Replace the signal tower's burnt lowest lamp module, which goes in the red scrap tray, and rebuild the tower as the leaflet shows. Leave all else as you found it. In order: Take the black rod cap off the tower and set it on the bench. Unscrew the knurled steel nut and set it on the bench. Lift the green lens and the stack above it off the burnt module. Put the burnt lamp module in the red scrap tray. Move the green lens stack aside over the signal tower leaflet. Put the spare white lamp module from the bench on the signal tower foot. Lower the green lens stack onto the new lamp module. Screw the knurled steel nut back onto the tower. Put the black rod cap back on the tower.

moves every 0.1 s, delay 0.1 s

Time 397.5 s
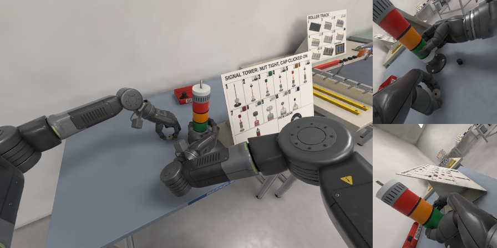C542 R510593352487502599599501513049t515514624i524579625m506579625r490543556l478541551e556557291 L479613355500600500403500476020t515472624i524437625m507436625r490459563l479461557e398563299 E513531

Ll500500498
Lm499510496r500500497l500500498
Rt502512499i499494499m500494499 L500495499r500500497l500500498
R501499499500500501500t501500500i500499500m500499500 L500487499
Rt500499500i500501500m500501500 L501474499500498500500r500499497l500499498
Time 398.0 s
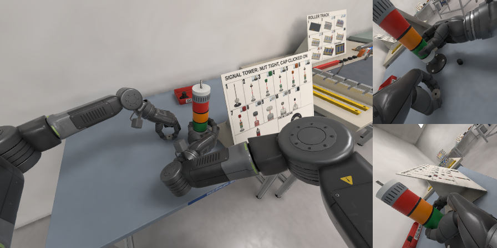C542 R510593351487502599599501513050t515514624i524579625m506579625r490543556l478541551e556557291 L479612355500600500403500476020t515472624i523437625m506436625r490460559l479461554e398563299 E513531

R500499499500500500500t500499500i500502500m500502500 L502461498500495500500e499482501
Rt500499500i500503500m500503500 L503453498500490500500e498477500
Rt500498500i500503500m500503500 L503453499500485500500r499499499l500499499
R501497494t500493500i500508500m500508500r500499504l500500502 L504456499500482500500
R502496486t500493500l500499503 L505457499500481501500
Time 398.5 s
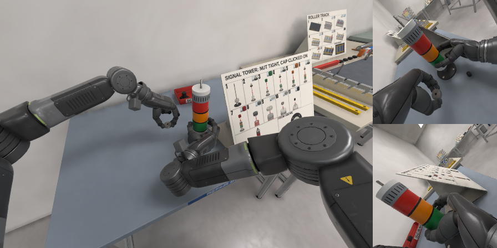C542 R510593352487502599599501513057t515510624i524582625m506583625r490543556l478541551e556557291 L480593355500600500408500461020t515472624i523437625m506436625r490458557l478459552e397555299 E513531

R504491475497498498500r500498507l501498506e504484500 L506456498500480501500r500499499l500499499
R506487464493496495500e499460498 L506456498500480500500
R507484463489493491500t500507500i500494500m500493500r500499506l501499505e503453496 L505457498500480500500
R505484471486492489500t500512500i500488500m500488500e514467495 L504456498500481500500
R504486482484492489500i500488500m500488500l500500502e527487496 L505457498500481500500
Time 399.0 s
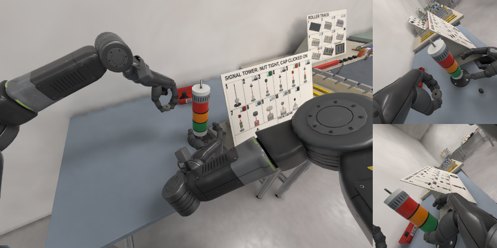C542 R512589338481514597598495520063t515507625i524586625m506586625r490541565l479539558e557545290 L482573354500600500426500433020t515472624i523437625m506436625r490457556l478458551e399545299 E513531

R504486489484492489500t500511500i500488500m500488500e531495496 L505457500500481500500
R503487491484492489500t500510500i500495500m500495500e527493495 L506458499500480501500
R501488492484492490500i500495500m500495500e521487494 L506458498500480501500
R498492493484492490500t500503500i500496500m500496500 L506460497501480500500
R496499496484491490500i500498500m500498500 L507466498501481500500
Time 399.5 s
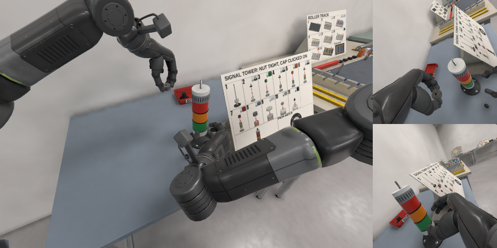C542 R512584333474544586592485536034t515523625i524572626m506572625r490541566l479539560e570538288 L484553354500600500452500412020t515472624i523437625m506436625r490457556l478458551e405533300 E513531

R493504499484491490500t501508498i499495499m500495499r500500499l500500499 L510471499500481500500
R492507500484492490500t500501500i500499500m500499500r500499500l501500500 L513476499500481500500e523477502
R491509500484492490500l501500500 L515481498500481501500
R490509500484492489500r500500501l500500501 L516485497500481501500
R490509500484491490500t500499500 L518491497500481500500
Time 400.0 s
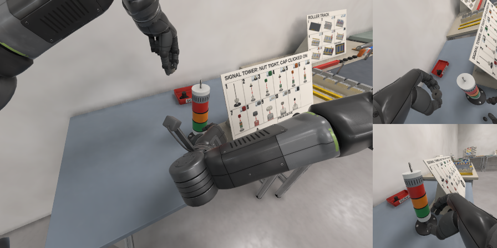C542 R508589332473569567583482553029t515525624i524569625m506569625r490540566l479539559e572533286 L489541354500600500483500402020t515472624i523437625m506436625r490457556l478458551e415522302 E513531

R491510500484491490500 L519495498501481500500
R490510501484491490500 L520498498501480500500
R490510501484492489500 L522499497500480501500
R489510501484492489500 L522498497500480500500
R490510500484492490500 L521498497500481500500e535489500
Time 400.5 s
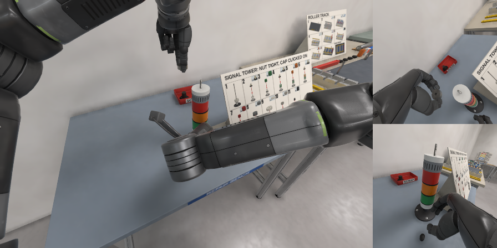C542 R503595332479589541571485569029t515525624i524569625m506569625r490540567l479539560e569531286 L498540354500600500516500401020t515472624i523437625m506436625r490457556l478458551e429516303 E513531

R489510500484492490500e492515506 L520499497500481500500e535488498
R489510501484492490500e493527508 L521499497500481501500e537486494
R490511501484492490500e491532509 L520502498501482501500e535490495
R490511501484492490500e487527507 L517506498501485500500e529493496
R491510500486493491500e486522505 L511511498500489500500e518496496
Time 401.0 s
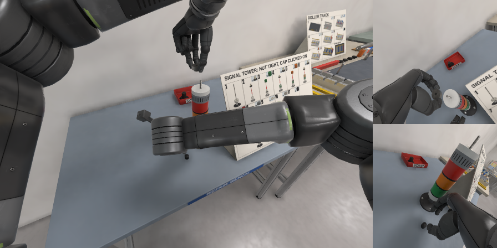C542 R498601332492599513559494581029t515525624i524569625m506569625r490540567l479539560e564539289 L508540353500600500546500411020t515472624i523437625m506436625r490457556l478458551e446510302 E513531

R492507500490494494500e488516503 L505514498e508498498
R496503500495497496500e494510502 L502512499500498500500e502501501
hold
R500500499500500500500 L501501499
hold
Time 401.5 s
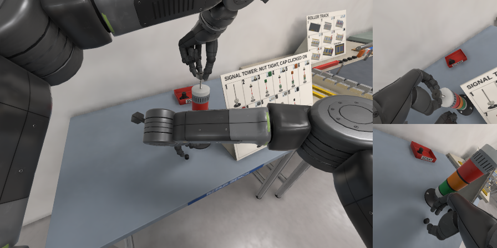C542 R496604331500600500553500585029t515525624i524569625m506569625r490540567l479539560e559546290 L510546353500600500553500415020t515472624i523437625m506436625r490457556l478458551e451509302 E513531

hold
L500500499
L500502500
L500503500
L501504500
L501503499
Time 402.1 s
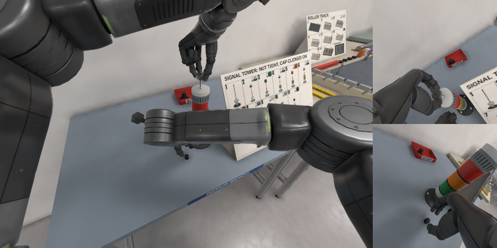C542 R496604331499600500553500585029t515525624i524569625m506569625r490540567l479539560e559546290 L510547353500600500553500415020t515472624i523437625m506436625r490457556l478458551e451510302 E513531

L501503499
hold
hold
hold
L500506498
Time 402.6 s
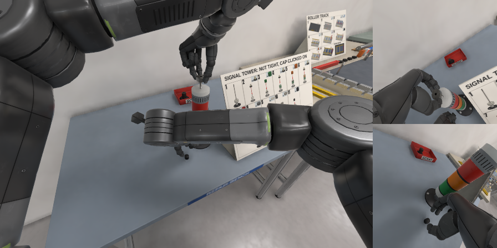C542 R496604331499600500553500585029t515525624i524569625m506569625r490540567l479539560e559546290 L510548354500600500553500415020t515472624i523437625m506436625r490457556l478458551e451511302 E513531

L500512498
L500514498
L500508498500503500500
L500503497500521500500
R501498498 L500500497500541500500e461505502
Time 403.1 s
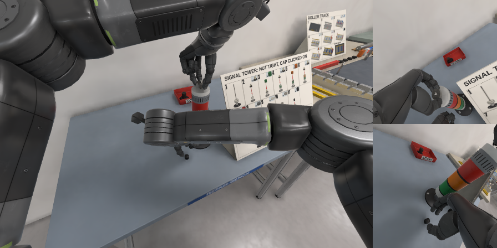C542 R496604331499600500553500585029t515525624i524569625m506569625r490540567l479539560e559546290 L510553353500600500550500413020t516471624i523437625m506436625r490457556l478458551e449513304 E513531

L500499497500553499500
L500499497500553500500t500486496i499508498m500507498
L500499498500535500500t499495499i500503499m500503499
L500499498500516500500t499501500i500500499m500499500
Lt499501500i500499500
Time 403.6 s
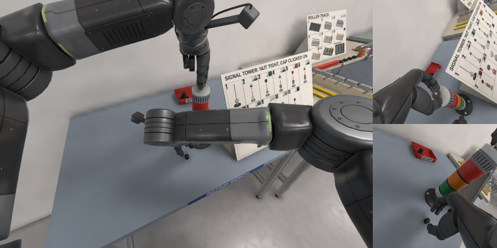C542 R496604331500600500553500585029t515525624i524569625m506569625r490540567l479539560e560546290 L510553353500600500482500402021t517472624i524436626m506435625r490457556l478458551e431518305 E513531

L503499498t499502500i499499500m500498500
L516498500500499500500t500503500i499498500m500498500
L526498503500498500500t500504500i499497500m500496500e527497503
L507498508500498500500t500502500i500497500e511498501
L475498512500498500500i500497500r500500503l501502502e481503498
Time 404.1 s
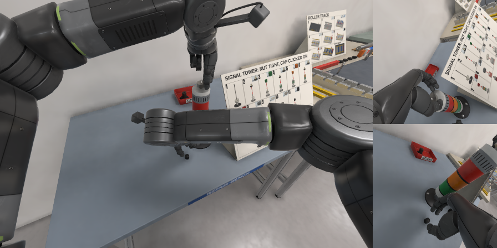C542 R496604331500600500553500585029t515525624i524569625m506569625r490540567l479539560e560546290 L516553354500600500482500402029t516476624i523432625m506431625r490457556l478458551e436518306 E513531

L454498505500498500500t499500500i501498500r500501504l500501503e462505495
L458498493501497500500r500501503l501502506e465503493
L484499483t494494500r500500502e482498494
L515500477500498500500t498499500r500500502l501501504
L541499482500498501500l500500502
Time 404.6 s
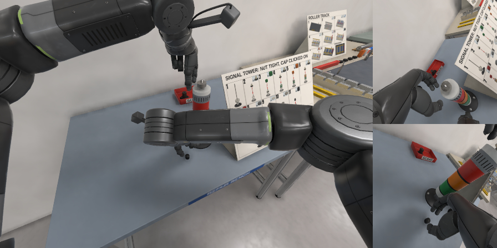C542 R497604331500600500553500585029t515525624i524569625m506569625r490540567l479539560e560546290 L503553353501600500485500401031t515476624i524430626m506430626r490458560l479460557e425518303 E513531

L550499492500498501500t500501500r500500502l500500502
L541499504500499500500i501508499r500500502
L518499514500499500500
L483498519500498500500i500501500r500500502e492504501
L460499515500498500500e469504497
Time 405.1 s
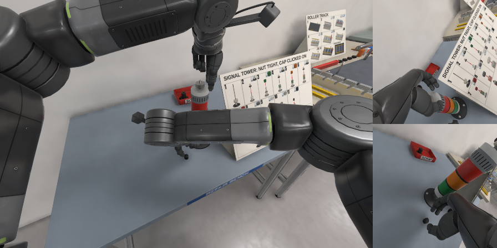C542 R496604331499600500553500585029t515525624i524569625m506569625r490540567l479539560e559546290 L517553354500600500489500401032t515477624i524430625m506430626r490458563l478461559e439517306 E513531

L452499503500498499500e459503494
L460499491500497500500r500501501
L488499481500498500500t497495499
L518499478500498500500t500498500r500501501l500500501
L543499485500498501500r500501501
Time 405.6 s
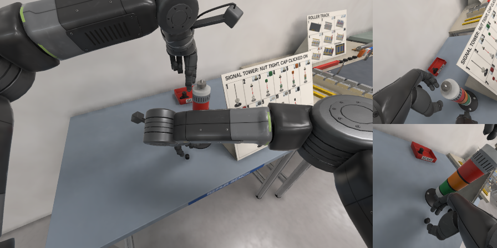C542 R497604331500600500553500585029t515525624i524569625m506569625r490540567l479539560e560546290 L503553352501600500493500400032t514477624i524430626m506430626r490459565l478461559e426517303 E513531

R502499499 L550499496500498501500
L541499506500499500500e541496504
L517499514500499500500e521501503
L482498517500498500500e490504501
L459499512500498499500e467506499
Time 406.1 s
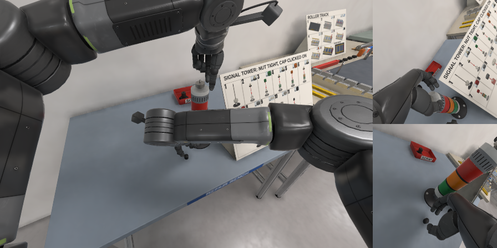C542 R496604331499600500553500585029t515525624i524569625m506569625r490540567l479539560e559546290 L517553354499600500496500400031t515476624i524430626m506430626r490460566l478461560e440515305 E513531

L452499500500498499500
L461499488501498500500
L489499481500498500500t496495499
L519498479500498501500t499499500
L543499488500498501500
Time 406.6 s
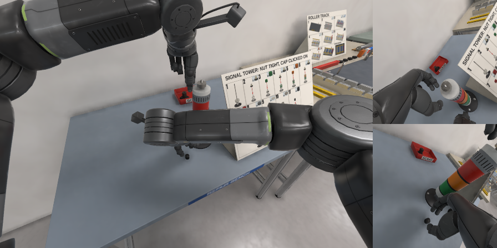C542 R496604331500600500553500585029t515525624i524569625m506569625r490540567l479539560e560546290 L503553351501600500500500400031t515476624i524430626m506430626r490460566l478461560e427516303 E513531

L550499500500498501500e549495505
L540500509500499500500e539499504
L517499515500499500500e519503503
L481499516500498500500e489505502
L457499510500497499500e465505499
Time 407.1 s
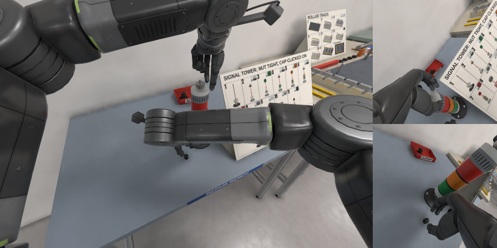C542 R496604331499600500553500585029t515525624i524569625m506569625r490540567l479539560e559546290 L517553355500600500503500400032t515477625i524430626m506430626r490460566l478461560e442515305 E513531

L452499496e457502495
L462498485501498500500
L492499480500498501500t497496499
L521498481500498501500t500499500
L544499491500498501500
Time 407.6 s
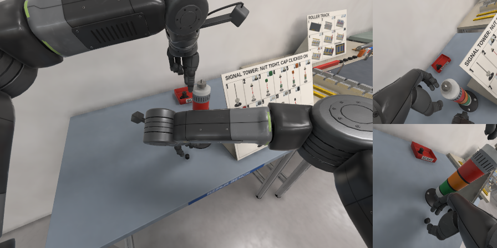C542 R496604331500600500553500585029t515525624i524569625m506569625r490540567l479539560e560546290 L503553351500600500507500400032t515477625i524430626m506430626r490460566l478461560e429515303 E513531

L550499503500498500500
L539500512499499500500e540499503
L514499516500499500500e517502502
L479498515501498500500e486503501
L457499507500498499500e464505500
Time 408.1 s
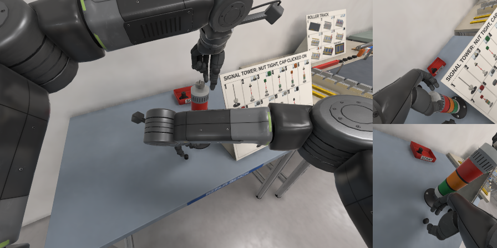C542 R496604331499600500553500585029t515525624i524569625m506569625r490540567l479539560e559546290 L516553355500600500511500401032t515477625i524430626m506430626r490460566l478461560e444514305 E513531

L453499493500498499500e457502496
L464498482500497500500t496497499e465498493
L493499479t497495499
L521499482500498501500t499499500
L544500494500498501500
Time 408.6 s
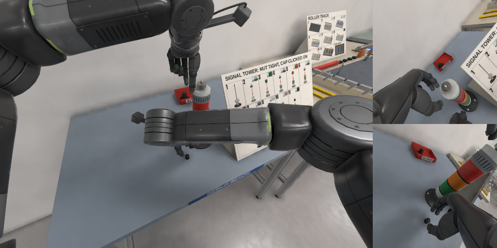C542 R496604331500600500553500585029t515525624i524569625m506569625r490540567l479539560e560546290 L504553351501600500514500401031t515476625i524430626m506430626r490460566l478461560e431514303 E513531

L549499507500498501500
L538499515500499500500
L513499517500499500500
L478498513500498499500e485502501
L457499503500498499500e463500498
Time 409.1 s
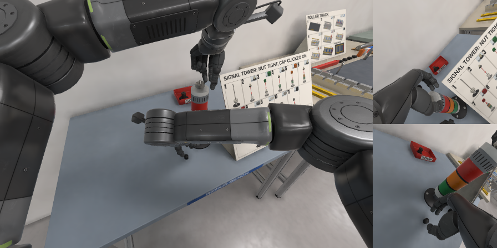C542 R496604331499600500553500585029t515525624i524569625m506569625r490540567l479539560e559546290 L516553356499600500518500402032t515477625i524430626m506430626r490460566l478461560e446514305 E513531

L454498489501498499500e457498495
L465499480501497501500t496497499e465499494
L494499478e492496496
L523499484499498501500e520495500
L545499497499498500500
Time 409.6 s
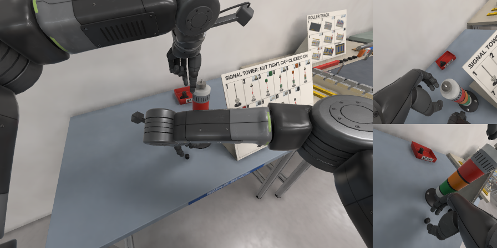C542 R496604331500600500553500585029t515525624i524569625m506569625r490540567l479539560e560546290 L504553350500600501521501402031t515477625i524430626m506430626r490460566l478461560e432513303 E513531

L549499508500498500500
L538500507
hold
hold
hold
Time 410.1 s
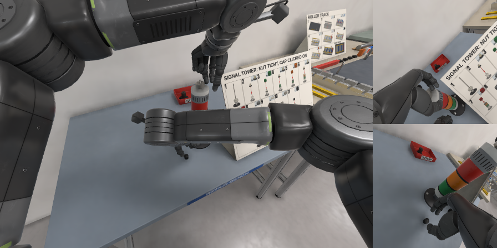C542 R496604331499600500553500585029t515525624i524569625m506569625r490540567l479539560e559546290 L518553352500600500524500403031t515476624i524430626m506429626r490460566l478461560e448513304 E513531

hold
hold
L502499500
L502499500
hold
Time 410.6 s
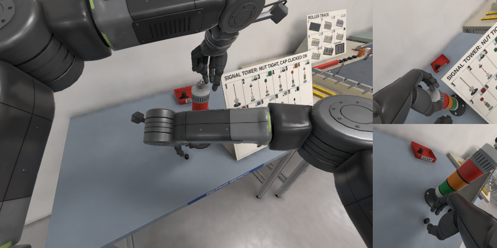C542 R496604331499600500553500585029t515525624i524569625m506569625r490540567l479539560e559546290 L518553352500600500523500403031t515476624i524430626m506430626r490460566l478461560e448513304 E513531

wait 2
L498499508500499500500
L493499516500498500500
L475499513500497500500
L459499500500497500500e464498498
L456498485
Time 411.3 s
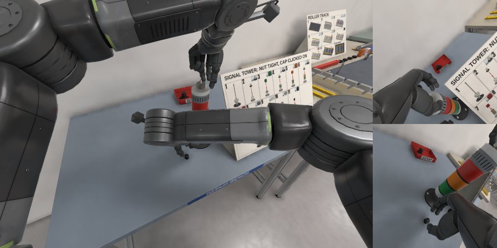C542 R496604331499600500553500585029t515525624i524569625m506569625r490540567l479539560e559546290 L514554357500600500526500403031t515476624i524430626m506430626r490460566l478461560e446514305 E513531

L465498476500498501500
L493499478500498500500t496494499
L523499485500497500500t499499500
L546499500
L549499513500498501500e553501503
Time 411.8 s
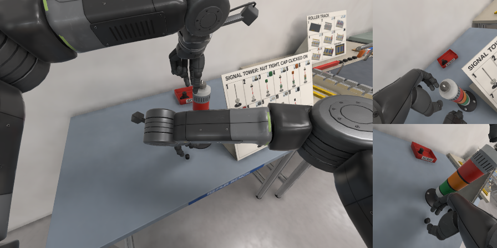C542 R497604331500600500553500585029t515525624i524569625m506569625r490540567l479539560e560546290 L506553350501600500529500404031t515476624i524430626m506430626r490460566l478461560e438513303 E513531

L534500520500499500500
L509499519500498500500
L475498510500497500500
L456498497
L456499482501498499500e455495495
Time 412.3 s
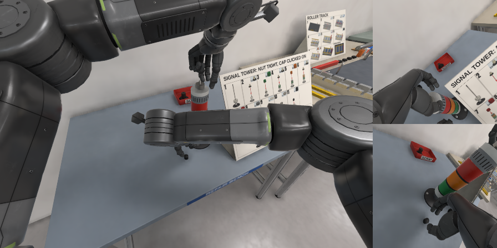C542 R496604331499600500553500585029t515525624i524569625m506569625r490540567l479539560e559546290 L514554357500600500533500406032t514477625i524430626m506430626r490460566l478461560e448514305 E513531

L468499475500497500500
L498499478t498495499
L525498487500498501500t500498500
L545500503500498501500
L546500517500497501500
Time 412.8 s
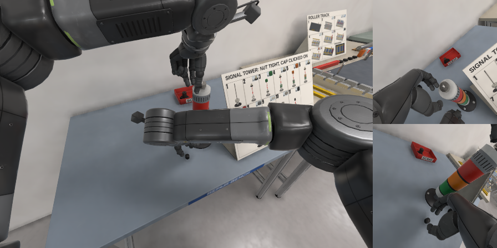C542 R496604331500600500553500585029t515525624i524569625m506569625r490540567l479539560e560546290 L506553349501600500537500407032t515477624i524430626m506430626r490460566l478461560e440511303 E513531

L531500522i500507499
L507499520500498500500
L475498509e480499501
L457498494501497499500i500499500e459496499
L457498478e455493496
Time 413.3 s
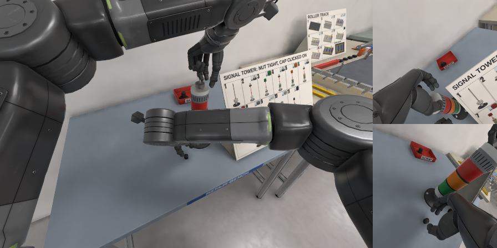C542 R496604331499600500553500585029t515525624i524569625m506569625r490540567l479539560e559545290 L513554357499600499541500409031t515476625i524430625m506430626r490460566l478461560e450514304 E513531

L470499472500497500500
L499499478500498500500t496495499
L526499489499498500500t499499499
L544500507499498501500
L544499521500497501500
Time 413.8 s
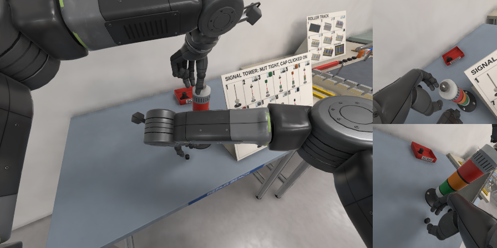C542 R497604331500600500553500585029t515525624i524569625m506569625r490540567l479539560e560546290 L507554349501600500544500410031t515476624i524429625m506430626r490460566l478461560e442512303 E513531

L529500524i500507499
L505499520500499500500
L475498506501498499500i500501500e479498501
L458498490501497499500e458493498
L459499475e456492496
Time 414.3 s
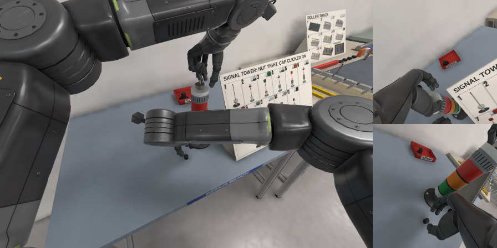C542 R496604331499600500553500585029t515525624i524569625m506569625r490540567l479539560e559546290 L513554358500600500548500412031t515476624i523430625m506430626r490460566l478461560e452514304 E513531

L472499470500497501500
L500499478
L526498491499498501500
L543499510499498500500
L543500524500497500500
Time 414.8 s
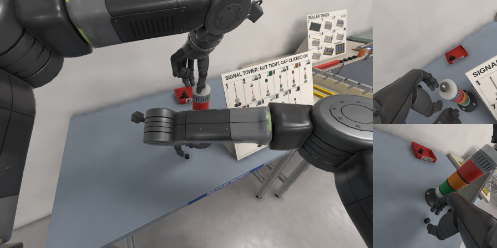C542 R496604331500600500553500585029t515525624i524569625m506569625r490540567l479539560e560545290 L507553348500600500551500414032t515477624i524430625m506430626r490460566l478461560e445511303 E513531

L527500527500498500500
L504499521e513504501
L474498504501498500500
L458498486501497499500
L461499472e456490496
